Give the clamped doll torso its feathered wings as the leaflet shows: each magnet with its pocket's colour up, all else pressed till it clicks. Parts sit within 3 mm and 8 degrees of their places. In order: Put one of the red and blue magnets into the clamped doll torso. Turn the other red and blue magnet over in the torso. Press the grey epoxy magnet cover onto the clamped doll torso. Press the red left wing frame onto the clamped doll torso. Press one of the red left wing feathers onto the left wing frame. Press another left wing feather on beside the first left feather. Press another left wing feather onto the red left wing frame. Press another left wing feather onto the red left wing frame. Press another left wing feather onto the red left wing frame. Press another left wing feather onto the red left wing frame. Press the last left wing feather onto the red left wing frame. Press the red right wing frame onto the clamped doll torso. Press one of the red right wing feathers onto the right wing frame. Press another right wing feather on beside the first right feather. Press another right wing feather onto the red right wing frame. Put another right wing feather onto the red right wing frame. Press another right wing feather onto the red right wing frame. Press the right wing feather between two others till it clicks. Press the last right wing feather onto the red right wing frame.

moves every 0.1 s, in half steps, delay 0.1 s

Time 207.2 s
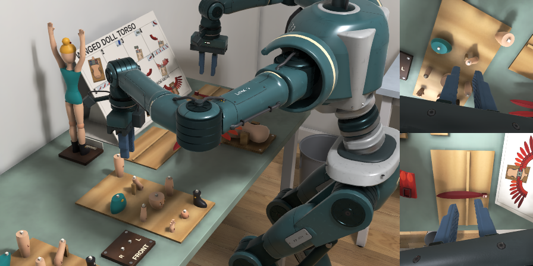C530 R507701692496600501404495528026e576641725 L459693557500600500527500596022e504638497

R471554526500522502500
R476554519502518502500
R482546515502512502500
R489538510500506502500
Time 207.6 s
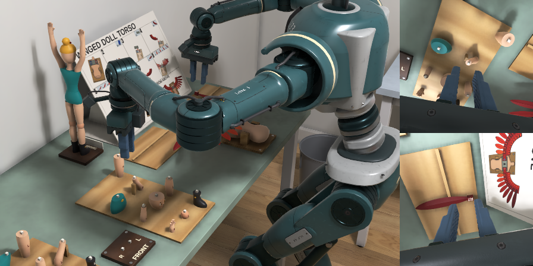C530 R500712698495600503410494544026e572645723 L459693558500600500527500596022e504637497

R497530504
R500516500
hold
hold
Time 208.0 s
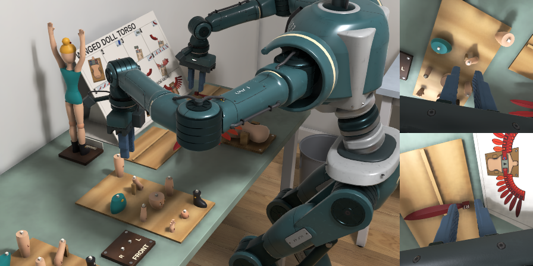C530 R499718699495600503412494546026e571648722 L459693558500600500527500596022e504637497

R500498502500502500500
hold
R500500500
R500502500
R503508504
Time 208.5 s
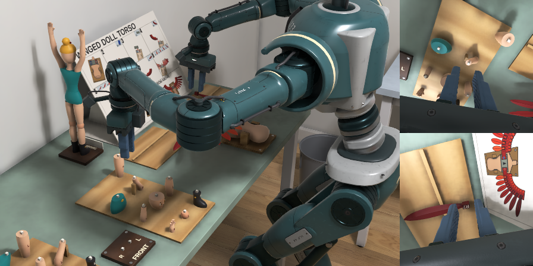C530 R499718699494600503412494547026e571648722 L459693557500600500527500596022e504637497

R505512505500502500500
R503514506
R500514502
R500510500
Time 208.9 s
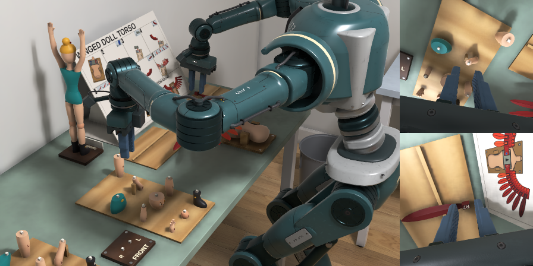C530 R500720700494600503413494548026e572649722 L459693558500600500527500596022e504637497

hold
hold
hold
R500500500500500500497
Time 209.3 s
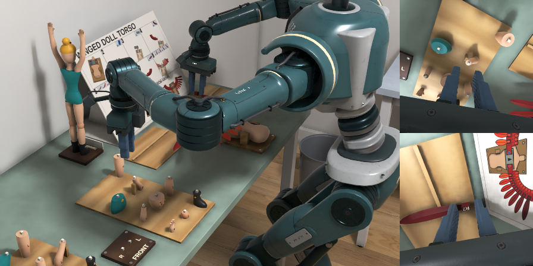C530 R500722700495600503412494548026e572650722 L459693557500600500527500596022e504637497

hold
R500500500500500500497
hold
R500500500500500500497
